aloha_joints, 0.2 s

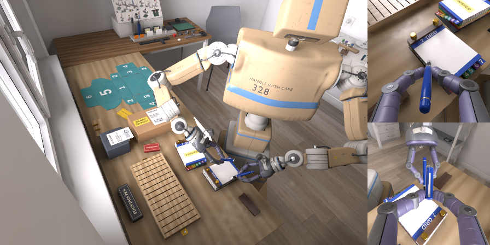R joints 34 56 -38 109 -56 16 127, 366 -161 151, 12 86 -49, 99 -7 11, 6, tips 0 -11 145, 0 12 146. L joints 55 19 -74 96 -46 -19 148, 370 -59 76, 12 -71 -69, -99 -14 -2, 5, tips 0 10 145, 0 -11 146. Torso joints 430. Base. Camera 926 -235 914, -68 -13 -72, -25 96 7
[0.965, 0.327, -1.299, 1.669, -0.811, -0.328, 2.579, 0.04, 0.000, 0.010, 0.145, 0.000, -0.011, 0.146, 0.592, 0.973, -0.665, 1.899, -0.972, 0.282, 2.211, 0.05, 0.000, -0.011, 0.145, 0.000, 0.012, 0.146, 0.430, 0.000, 0.000, 0.000]

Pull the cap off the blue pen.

[0.959, 0.342, -1.298, 1.688, -0.811, -0.333, 2.581, 0.00, 0.000, -0.017, 0.129, 0.000, 0.029, 0.119, 0.592, 0.973, -0.665, 1.899, -0.972, 0.282, 2.211, 0.00, 0.000, 0.016, 0.129, 0.000, -0.026, 0.120, 0.430, 0.000, 0.000, 0.000]
